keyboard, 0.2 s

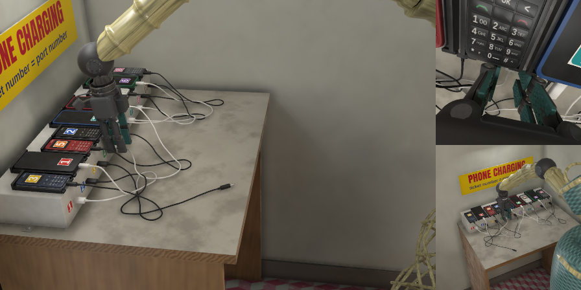R -288 743 1245, 10 99 0, 17 -1 98, 30. Base. Camera 802, -2 52 85, 100 4 0

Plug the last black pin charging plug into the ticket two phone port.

> d2 r27 s1 e2
